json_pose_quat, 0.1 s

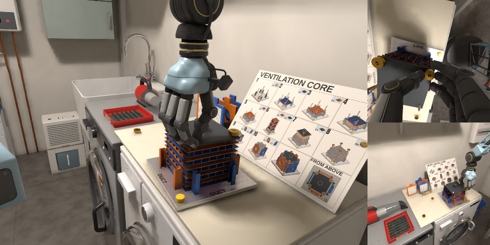R 497 -199 177, 1 0 -100, -98 22 -1, 21, tips 0 -21 176, 30 12 176, 0 23 179, -30 13 176. Base. Camera 92 -519 402, 71 60 -36, 65 -76 3
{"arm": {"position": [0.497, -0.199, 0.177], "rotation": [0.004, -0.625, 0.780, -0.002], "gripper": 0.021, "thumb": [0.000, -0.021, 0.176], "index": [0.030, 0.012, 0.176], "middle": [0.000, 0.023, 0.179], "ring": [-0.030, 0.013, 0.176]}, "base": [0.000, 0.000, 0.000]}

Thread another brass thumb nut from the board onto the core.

{"arm": {"position": [0.498, -0.199, 0.176], "rotation": [0.004, -0.627, 0.779, -0.003], "gripper": 0.020, "thumb": [0.000, -0.022, 0.176], "index": [0.030, 0.013, 0.177], "middle": [0.000, 0.024, 0.179]}}
